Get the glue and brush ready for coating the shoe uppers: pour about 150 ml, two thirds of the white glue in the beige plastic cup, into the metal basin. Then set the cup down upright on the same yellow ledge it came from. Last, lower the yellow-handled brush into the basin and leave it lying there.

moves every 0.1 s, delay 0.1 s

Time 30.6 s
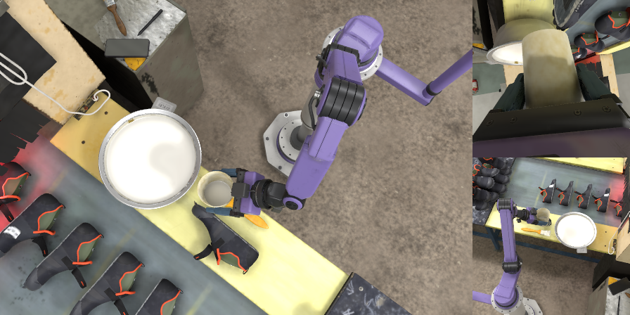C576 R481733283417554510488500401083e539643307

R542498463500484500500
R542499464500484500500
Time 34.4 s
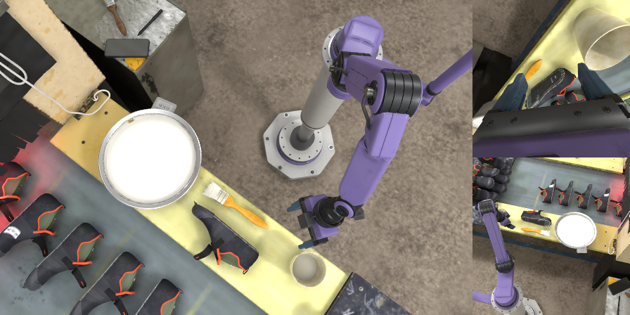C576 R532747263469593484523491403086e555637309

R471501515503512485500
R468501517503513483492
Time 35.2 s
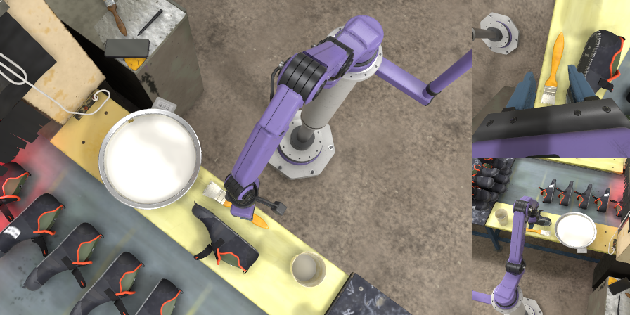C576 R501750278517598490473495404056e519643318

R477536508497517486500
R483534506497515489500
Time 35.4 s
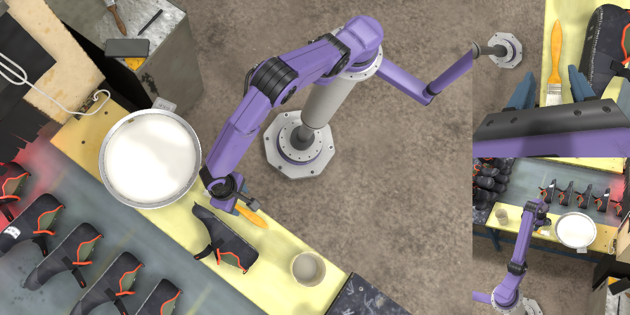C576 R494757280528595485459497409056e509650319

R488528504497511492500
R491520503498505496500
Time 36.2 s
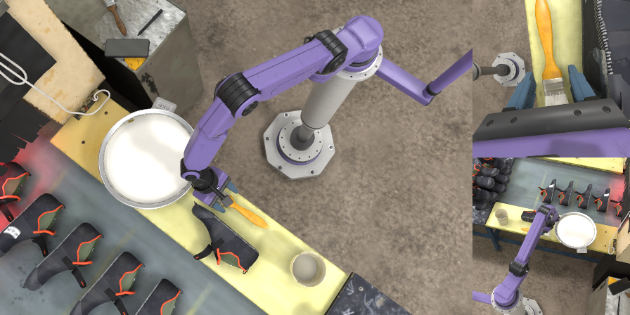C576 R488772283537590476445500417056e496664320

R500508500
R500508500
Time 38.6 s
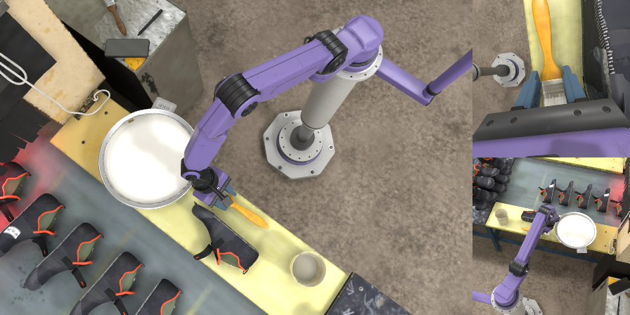C576 R488771283536590475444500417039e496663320

R500457500
R498453501500501500500
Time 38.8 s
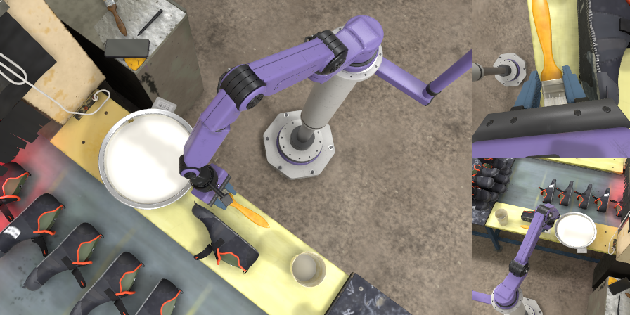C576 R487763283536590475444500417039e499658322

R488456508500505500500
R476464515500510499500
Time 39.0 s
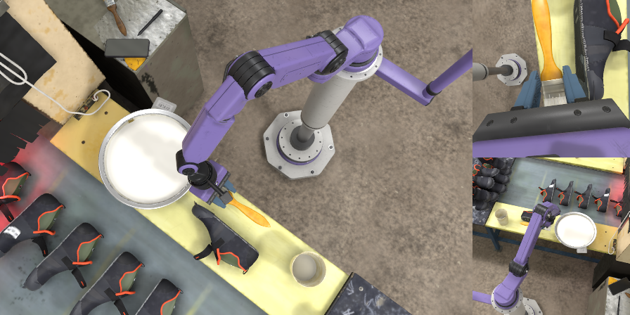C576 R487752283536590475443500418039e503651325

R466480521500513499500
R459495526500514500500
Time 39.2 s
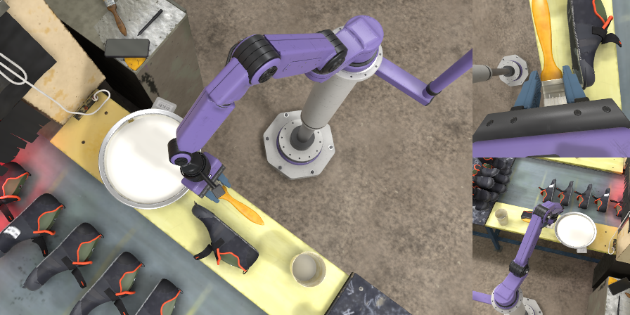C576 R482744286534590472437500422039e503647331

R456502528499515500500
R456503527499515500500
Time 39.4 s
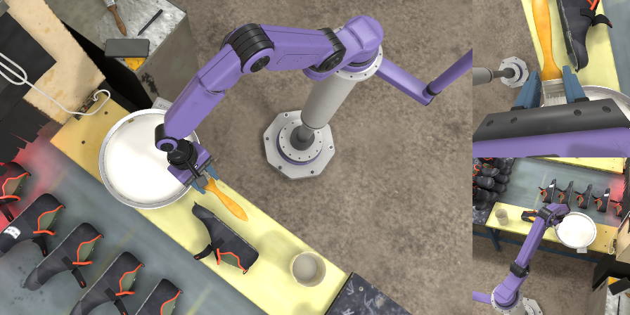C576 R473743292531590469429500429039e500647335

R456503527500514500500
R455503528500514500500
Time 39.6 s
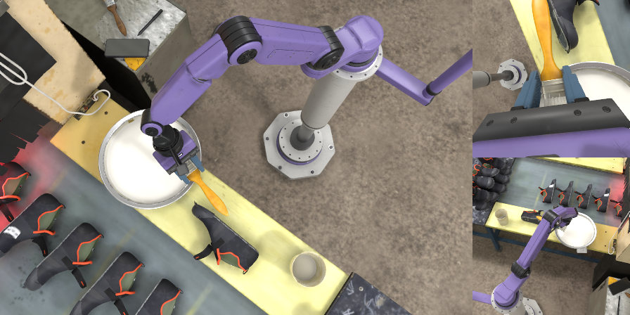C576 R463743298528589465421500438039e495649340

R456504528500514500500
R459504526500514500500
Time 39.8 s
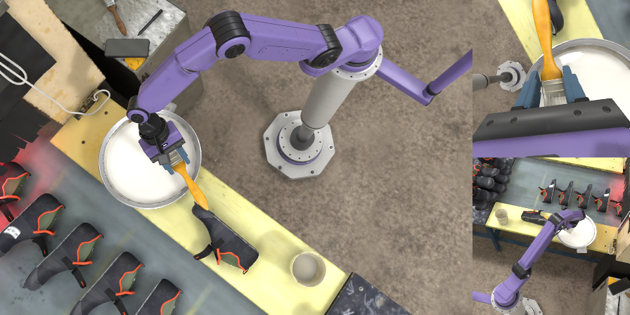C576 R453744305524589462415500447039e490652345

R462504524500513501500
R465506522500511501500
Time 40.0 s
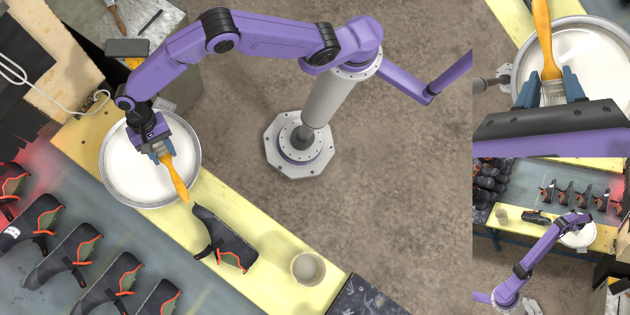C576 R444745311520589460410500456039e486656349

R472513517500508500500
R480519512499506500500
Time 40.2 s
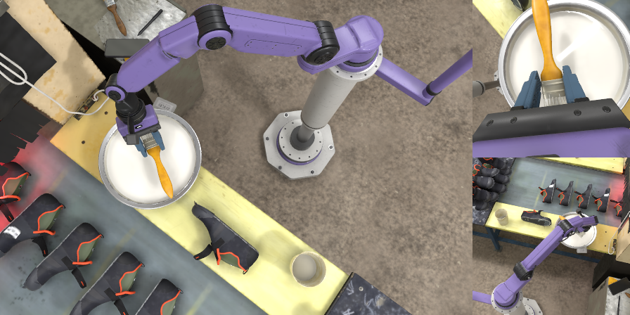C576 R436746316516589458407500464039e483659352

R489521507
R495520504
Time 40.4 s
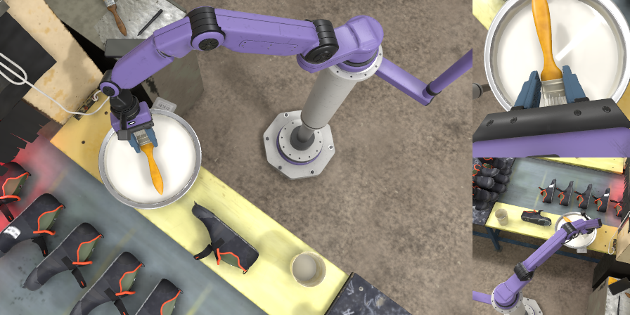C576 R431750318515589457405500469039e479664354

R498517501
R500512500
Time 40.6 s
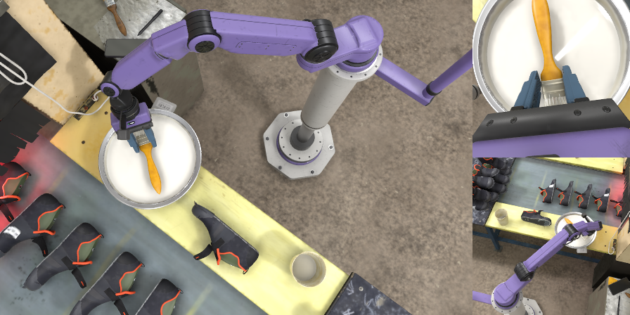C576 R430755319514589456405500469039e478667355

R500506500
hold
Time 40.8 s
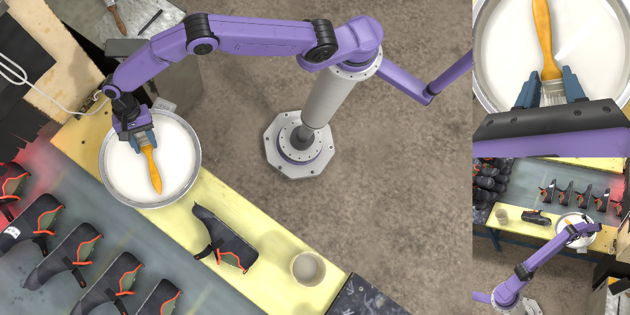C576 R430758320514589456405500469039e477669355

hold
hold
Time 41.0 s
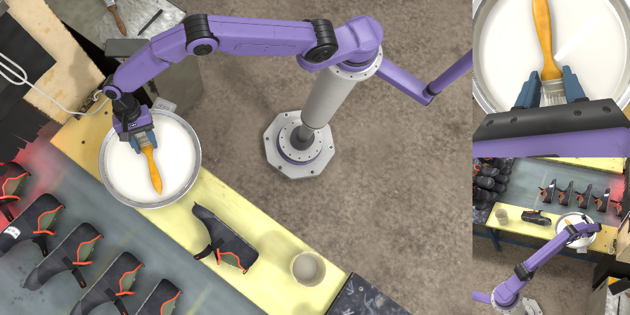C576 R430758320514589456405500469039e477669355

R500500500500500500521
hold
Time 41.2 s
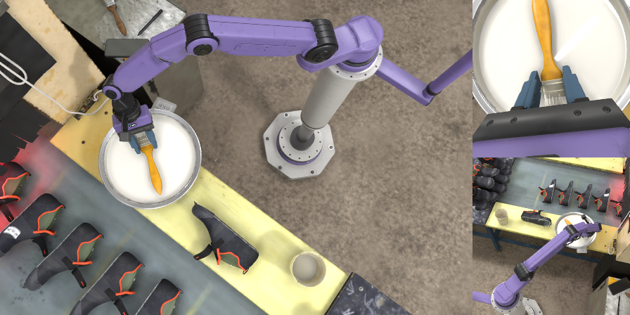C576 R430758320514589457405500469039e477669355

hold
hold
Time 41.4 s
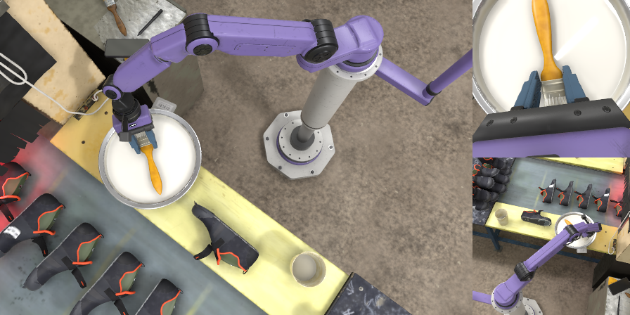C576 R430758320514589457405500469039e477669355

hold
hold
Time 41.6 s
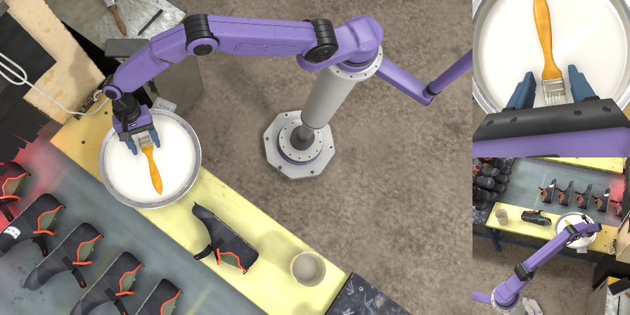C576 R430758320514589457405500469060e477669355

R501494500
R500483500
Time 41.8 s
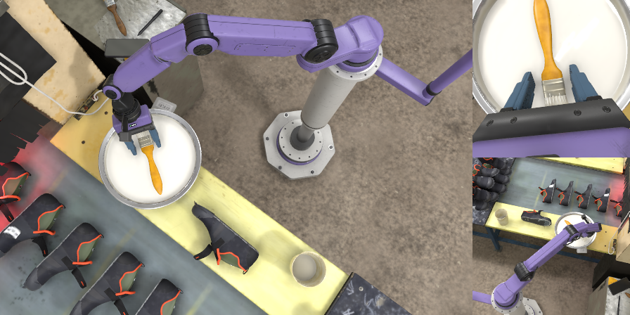C576 R430758320514589457405500469060e477669355

R501471501500500500534
R503463502
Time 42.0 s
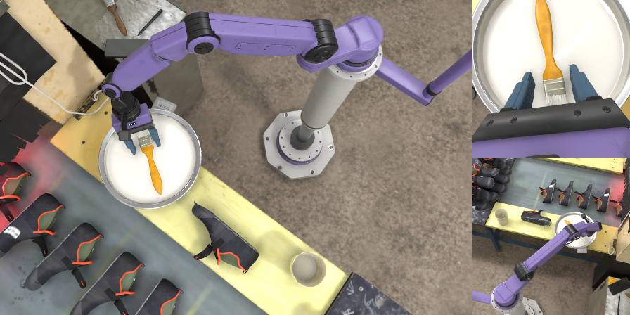C576 R430755319514589456405500469060e478667355

R509459506
R517458512
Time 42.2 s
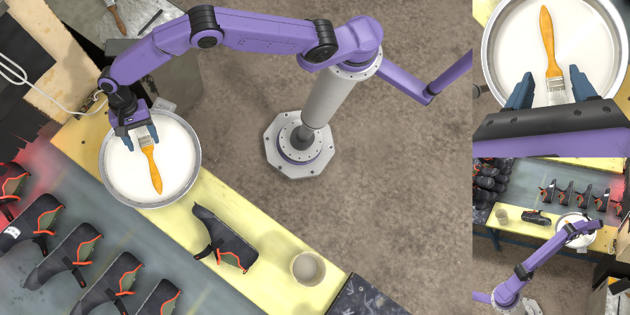C576 R431747320513589456405499469060e480662356

R522461517
R523467518
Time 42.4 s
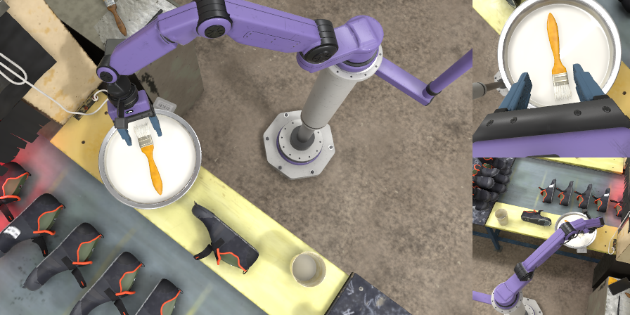C576 R434737323513589456405499469087e485654357

R521474516
R517480513
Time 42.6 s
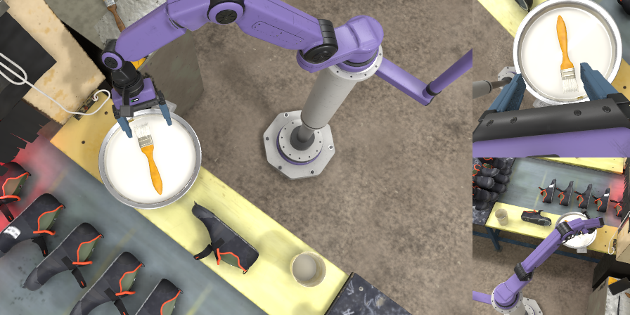C576 R439729327513589456405499469094e491647360

R511487509
R505495504
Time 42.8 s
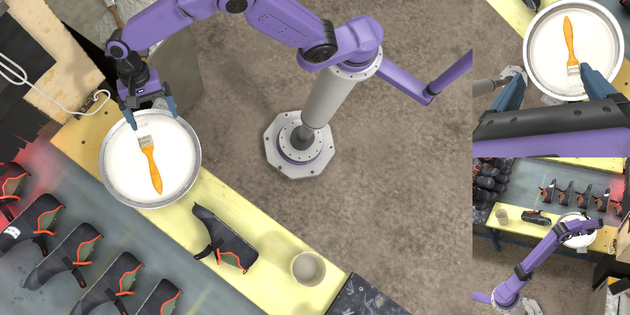C576 R443725329513589456405499469094e495642362

hold
hold
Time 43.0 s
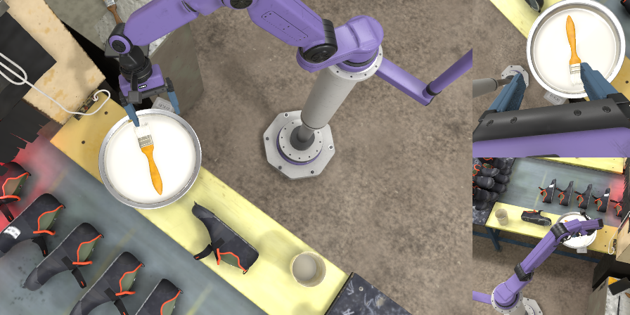C576 R444723330513589456405499469094e496641362

hold
hold
